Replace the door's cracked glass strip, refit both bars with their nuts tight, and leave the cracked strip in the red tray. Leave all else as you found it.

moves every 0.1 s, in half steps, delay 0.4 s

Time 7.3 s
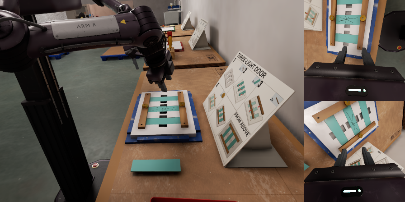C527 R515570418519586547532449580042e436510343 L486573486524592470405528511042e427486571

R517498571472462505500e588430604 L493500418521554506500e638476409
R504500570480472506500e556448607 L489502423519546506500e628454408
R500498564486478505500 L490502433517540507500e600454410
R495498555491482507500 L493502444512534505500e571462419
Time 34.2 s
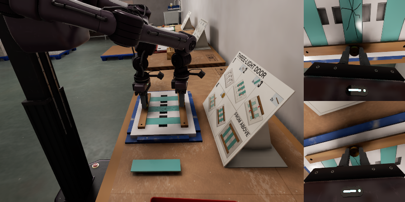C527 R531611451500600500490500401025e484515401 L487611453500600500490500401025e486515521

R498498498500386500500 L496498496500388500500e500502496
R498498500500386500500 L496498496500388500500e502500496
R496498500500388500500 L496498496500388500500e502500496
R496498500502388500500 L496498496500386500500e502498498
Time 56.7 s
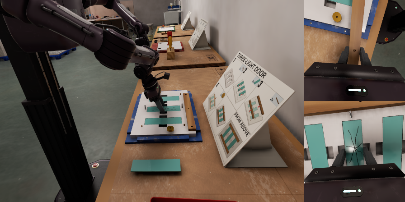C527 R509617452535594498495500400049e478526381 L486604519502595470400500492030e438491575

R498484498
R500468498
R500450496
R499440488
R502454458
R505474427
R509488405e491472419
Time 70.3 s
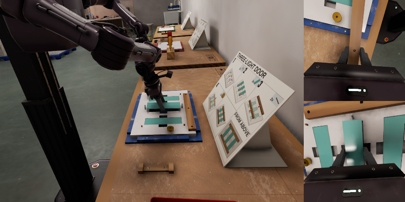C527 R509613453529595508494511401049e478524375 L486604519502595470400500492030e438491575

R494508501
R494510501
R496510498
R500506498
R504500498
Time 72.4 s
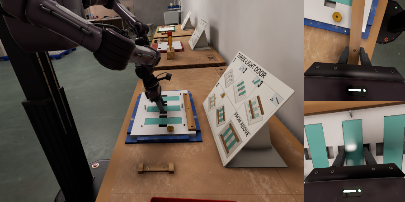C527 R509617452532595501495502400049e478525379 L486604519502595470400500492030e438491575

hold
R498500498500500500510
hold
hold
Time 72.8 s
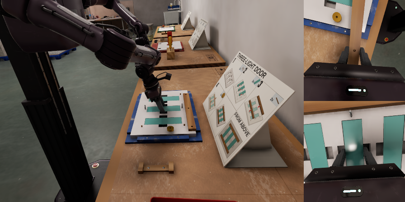C527 R509617452532595498495500400049e478526382 L486604518502595470400500492030e438491575

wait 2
R498498500
R498496500
R498486498
R498472498
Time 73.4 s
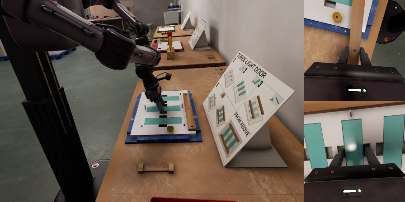C527 R509618452532595498495500400059e478526382 L486604519502595470400500492030e438491575

R500454498
R504446496500494502487
R518456494499472506500
R531470489499448508500
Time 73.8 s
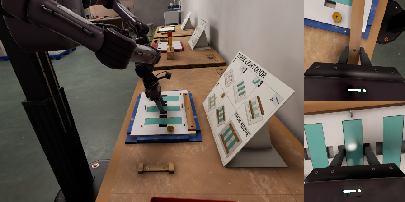C527 R509616452531595498495500400059e478525382 L486604519502595470400500492030e438491575

R541484486499434508500
R547492486501426508500
R547496486505422506500
R547494488506422503500
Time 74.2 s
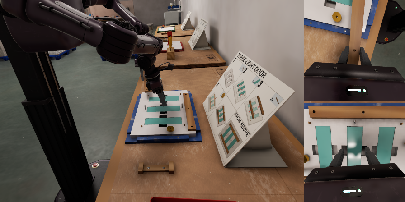C527 R512606451529596502510499401058e481521379 L486604519503595470400500492030e438491575

R547494486508422499500
R545494486510424495500
R545494486511428493500
R541496486513434493500
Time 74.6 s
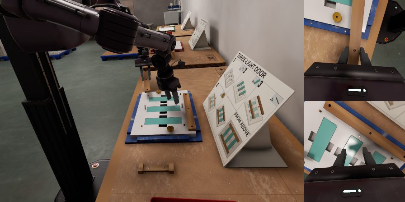C527 R522605448518597517562502422046e483513372 L486604519502595470400500492030e438491575

R533504489511444491500
R525512492509458491500
R512516495506476495500
R502516496502490498500
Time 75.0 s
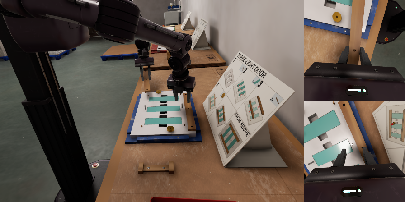C527 R533604446507595531595503468046e485507371 L486604519502595470400500492030e438491575

R498508498
hold
hold
R498508496
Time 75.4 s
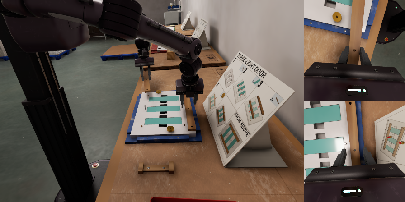C527 R538607445502593537600500494046e486506374 L486604519502595470400500492030e437491575

R498518496502502500500
R498524496
R498526496
R498522498
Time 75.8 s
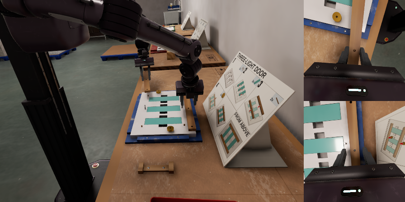C527 R538608444502593537600500495046e486507375 L486604519502595470400500492030e437491575

R498514500
hold
hold
R498498496500500500470
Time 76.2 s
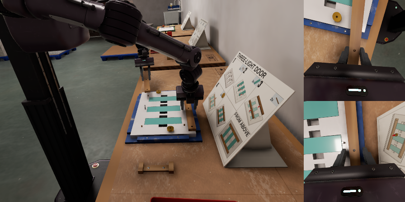C527 R538613444502592538600500494046e485510376 L486604519502595470400500492030e438491575

hold
R498498498
hold
hold
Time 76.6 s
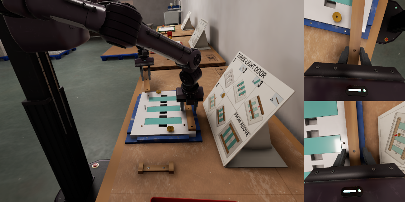C527 R538615444502592538600500494046e485511377 L486604519502595470400500492030e438491575

hold
hold
hold
R498494498 L499498486500502500500
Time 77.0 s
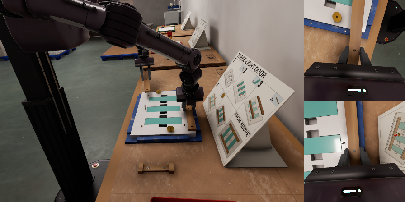C527 R538615444502592538600500494030e485511378 L486604519502595470400500492030e438491575

R498490498 L499498468
R498482498 L499498442500504500500
R498476498 L499498418500506500500
R498472498 L499498404500506500500e575510469
R498472498 L499500400500506500500e581510462
R492474503 L501498400500508500500
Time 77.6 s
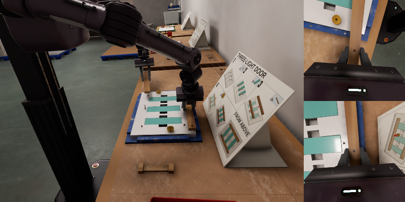C527 R538614444502592538600500494029e485510377 L486604516502595470400500493030e440491575

R487478507 L499498398500508500500
R483486514 L499498398500506498500
R478494518 L499500400500506498500
R474498520 L499502404498506500500
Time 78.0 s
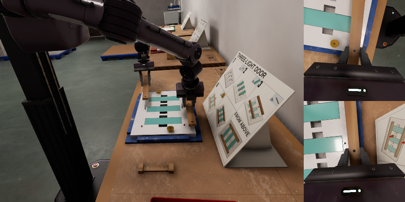C527 R538609444502592538600500494029e485507375 L486604496500595470400500497030e455494568

R480498518 L500502408498506500500
R483500514 L497506424e546516436
R487504509 L497508442
R492504505 L497506462
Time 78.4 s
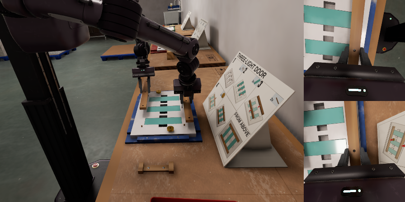C527 R535606447502592538600500494029e485506373 L487605473499595470400500503030e471499556

R496502502 L496504478
R496500500500500498500 L497502490
R496500498
hold
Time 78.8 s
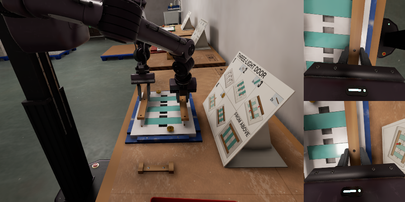C527 R531607450502592538600500494029e485507374 L487606456498595470400500505030e481503542

hold
hold
R498502500 L498502500
R498508498 L500506500
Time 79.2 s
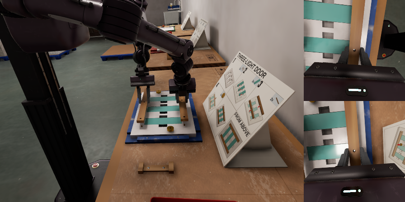C527 R531607451503592538600499494029e485507374 L486607453498595469400500505030e482504540

R498510498 L500510500
R498508500 L498510500
R498508500 L498510500
R498508498 L498508500
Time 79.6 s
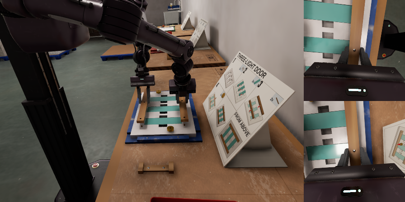C527 R531608451503592538600499494029e485508374 L486608453498595469400500505030e482504540

R498508498 L498508498
R498508498 L498510498
R498510498 L498510500
R496510498 L498510500
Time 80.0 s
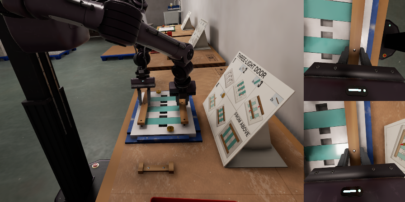C527 R531611451503592538600500494029e485509375 L487610453498595469400500505030e482506539

R496508498 L498510500
R498508500 L498508500
R498508500 L498506500
L498504500
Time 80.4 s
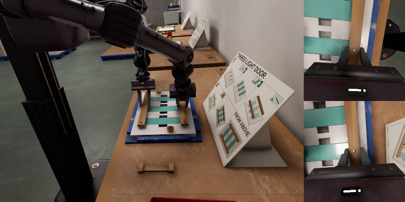C527 R531613450503592538600499494029e485510376 L487613453498595469400500505030e482507538

hold
hold
R498502498500500500516 L498500500500502500516
hold
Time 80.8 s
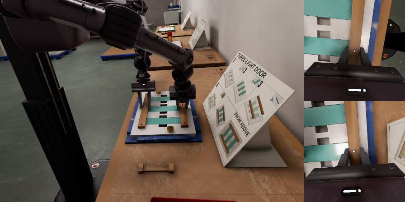C527 R531615451503592538600500494029e485511377 L487615453498595470400500505030e482508538

L498500498500500500500
L498500498
hold
hold
hold
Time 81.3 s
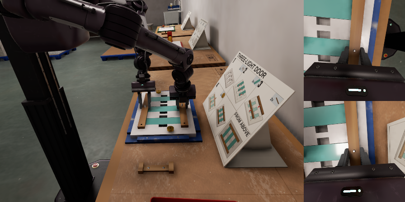C527 R531615451503592538600500494029e485511377 L487615454498595470400500506037e482508538

hold
R500498498 L500494500
R500492498 L500482500
R500480498 L498468502500498502497
R498464500 L501454506502490504500
R493458495500498500497 L506452518505474506500
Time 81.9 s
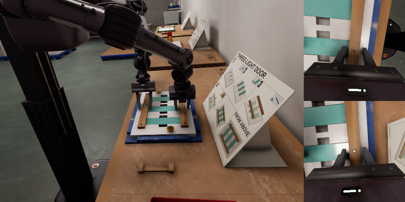C527 R531615451503592538600499494045e484512377 L486615453498595470400500506046e482508538

R488462481496496498500 L511472535509452513500
R485472465490494499500 L518490549512434519500
R479486446486488497500 L521498556514426519500
R472496432484486497500 L523498558514422517500
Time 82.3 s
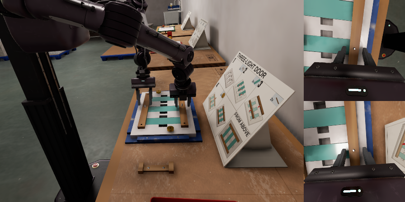C527 R531611451503592538600499494045e485509375 L487608454498595470400498502046e482505540

R469498427482484498500 L521498556513422515500e488498517
R469498425480484498500 L521500556513422513500e489496515
R471498424480484498500 L521498556513420511500e489498513
R469498427480484498500 L519498558513420511500
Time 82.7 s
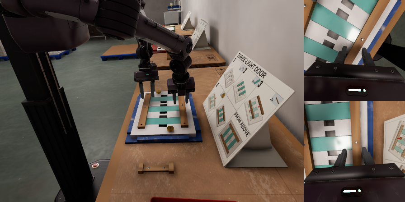C527 R528605443502595532600498500042e485504369 L491605464498597477411488457043e478504545

R469498428482484500500 L521498558513422509500
R474498434482486500500 L521498556513422507500
R477498442484488499500 L521498552512426503500
R480502454488490501500 L518500549512434501500
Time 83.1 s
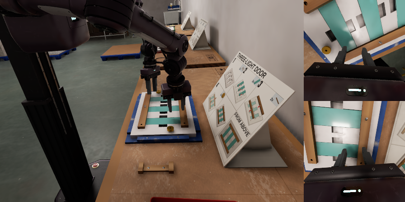C527 R522605426501598518599497512042e483498362 L496604477499599486453487412043e475503550

R485510465492492501500 L514506539508444501500
R492514479494496501500 L511510527506460501500
R495514490 L503514516504478500500
R498510498 L501514506
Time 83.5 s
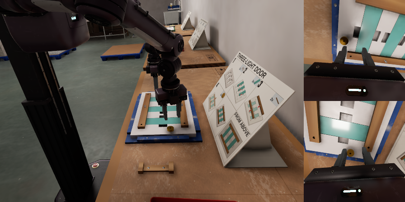C527 R516604412501600505597498524042e482494356 L501604490500600495511495401043e472504553

hold
L498500498500500500500
hold
hold
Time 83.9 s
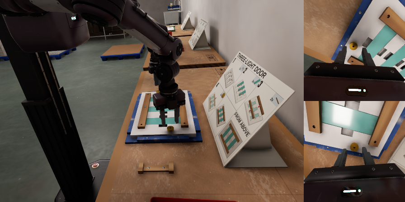C527 R514607407500600500596500527042e481494356 L504606496500600500542500409043e470505554

R498506500 L496508498
R498516500 L494518499
R496524498 L494526499502498500500
R498526498 L496528500
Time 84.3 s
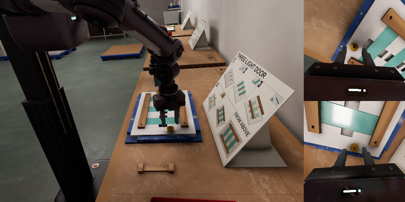C527 R514608407500600500596500527042e481495356 L504608497500600500543500410043e470505554

R498522498 L498522500e507504491
R498512500500498498500 L498512500
R498504500 L498504498
hold
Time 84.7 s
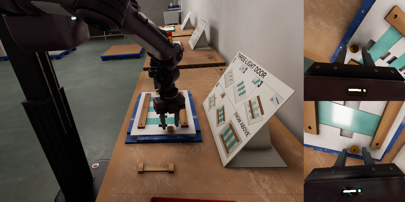C527 R514612407500600500596500527042e482497357 L503612496499600501543501410043e471507553

hold
R498500498500500500471 L498498500500500498471
hold
hold
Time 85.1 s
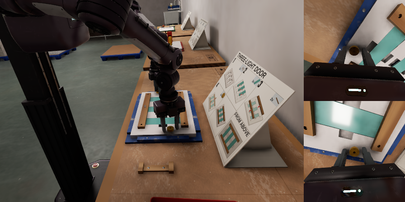C527 R514615407500600500596500528042e482499358 L503615496500600501543501410043e472508552

R498498500
hold
hold
hold
hold
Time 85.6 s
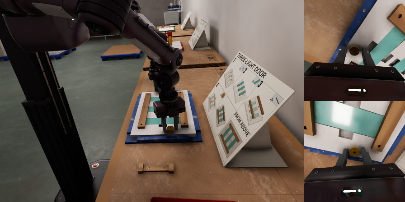C527 R514615407500600500596500528030e482499358 L503615497500600501543500410043e471508552

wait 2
R498492500 L498486498
R498482500 L498472498500498500500
R498470500 L495462492500486500500
R500462504500498500500 L488460483500470500500
R508466517500492500500 L481472470500448502500
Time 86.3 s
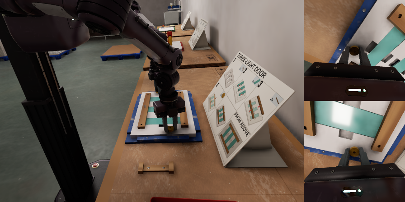C527 R514615407500600500596500528026e482499358 L503615497500600501543500410027e471508552

R517476535500484500500 L478488460500430502500
R525488552500478500500 L476498454500422500500
R532496561500474500500 L476498454500420500500
R532496565500472500500 L474498456500422500500e516518472
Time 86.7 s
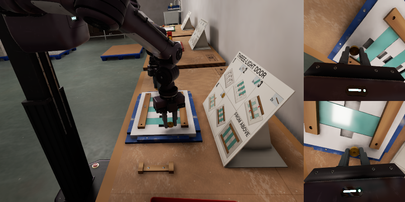C527 R515609408500600500596500528026e482496357 L502608495501600500554500416027e471506553

R530496566500470500500 L474498456500420500500
R530496566500470500500 L476496452500420500500e519512468
R528498564502472498500 L474498452500420500500e529496463
R524500562502474498500 L476498452500420500500e529496461
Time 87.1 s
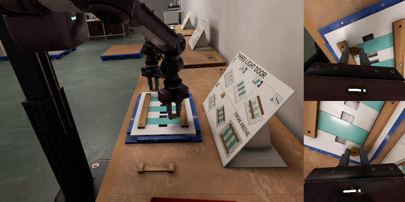C527 R520606418500600500590500543026e486495367 L497606485500600500591500458027e473511549

R520502560500474500500 L475498450500420502500e528498457
R511502557500478500500 L477500442500426502500e527504449
R505502550500482498500 L480502434500434500500e530502437
R501502536500486498500 L484504437502450500500e526504437
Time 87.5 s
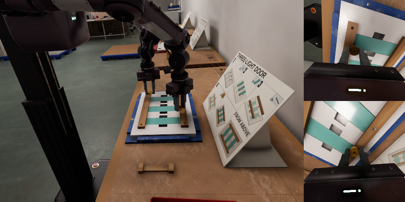C527 R527606433500600500578500562026e489495383 L492606475500600500598500518027e477513542

R500502526500490500500 L493504444500470500500e521500444
R498500518502494500500 L496504460500484500500e516494460
R497500512502496498500 L498502476500492500500e512494473
Le505496488
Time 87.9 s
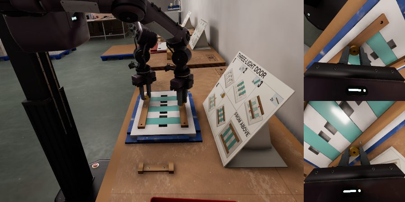C527 R531607446500600500566500575026e489497398 L487607463499600500574501568027e483513531

L498498498
R498498498500500500500
hold
hold
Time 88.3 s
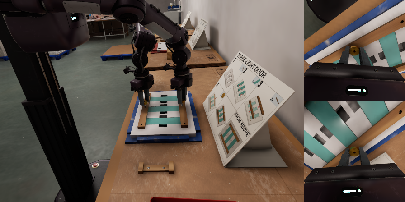C527 R531607451500600501562499579026e488498402 L487608454499600500562500578027e487512522

R498502498 L498502498500498498500
R498506498 L498508498
R496510498 L498510500
R498510498 L498508500
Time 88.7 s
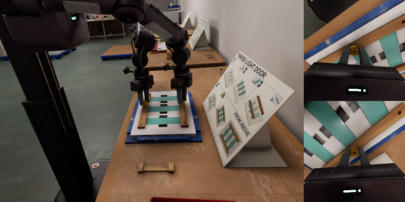C527 R531607451500600501562499579026e488498403 L487608453499600500562501579027e487512522

R498508498 L498508498
R496506498 L498508498
R496504498 L498504498
hold
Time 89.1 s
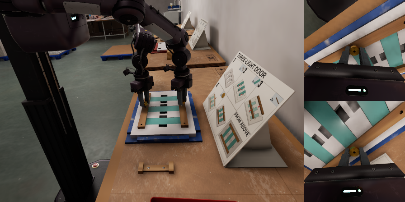C527 R531609451500600501562499579026e488499403 L487609453500600500561500579027e486513522

hold
R498500498500548500500 L498500498502548500500
R498500498498596500500 L498500498502598500500
R498500498500612500500 L498500498500612498500e517466484
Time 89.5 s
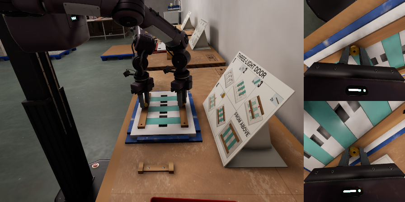C527 R531611451500600500562499579026e487501404 L487611453500600500561500579027e486514521

R498500498500614500500 L498500498500612498500
R498500498500614500500 L498500498502614500500
R498500498500614500500 L498500498502614500500e514466477
R498500498500614500500 L498500498500612500500
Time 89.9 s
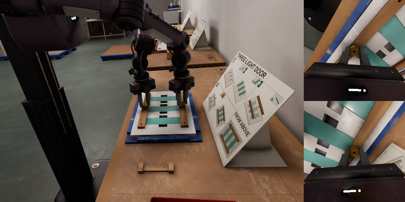C527 R531611451501600500590500543026e487503403 L487611453500600500591500542027e487511520

R498500498500614500500 L498500498500612500500
R498500498500614500500 L498500498500614500500e512460473
R498500498500616500500 L498500498500614500500
R498500498500614500500 L498500498500612500500e505480484
